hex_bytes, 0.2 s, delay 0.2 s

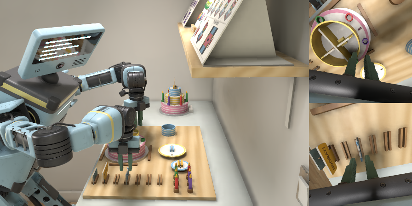R -120 592 1001, 0 100 0, 100 0 -5, 22. L -88 531 1275, 0 100 0, 77 0 63, 18. Base. Camera 676, -1 32 95, 100 2 0

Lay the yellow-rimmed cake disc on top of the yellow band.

800800800800800800CC96E491088D80B8039D6AA3800800800
